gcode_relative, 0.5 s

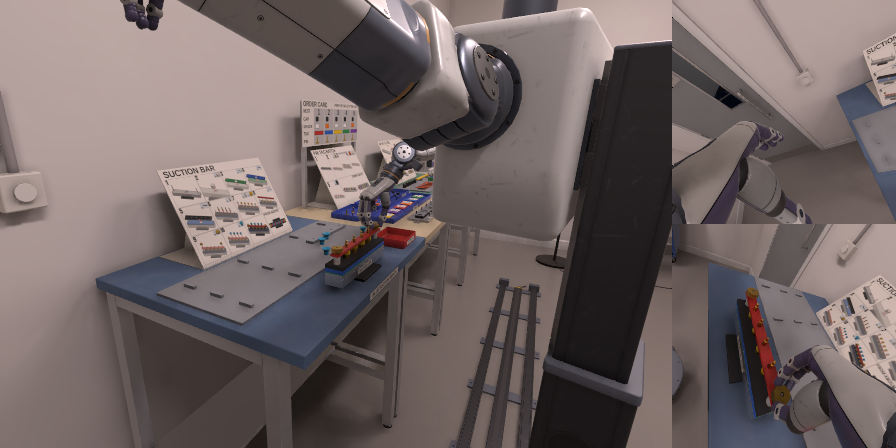R 458 -245 958, -9 5 -99, 48 88 0, 18, tips 13 31 124, 24 62 125, 5 65 125, -10 42 56, -22 42 51. L 353 354 1378, 0 0 -100, -88 -48 0, 96, tips 15 12 123, 21 -106 124, 4 -106 125, -13 -107 122, -28 -104 102. Base. Camera -115 624 1257, 62 -74 -28, -77 -64 1

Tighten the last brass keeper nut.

T1 G91 G1 X-1.7 Y1.0 Z-1.2 A-0.2 B-0.2 C-32.9 S2.7
T1 M100 (thumb) 2.3 0.7 0.6
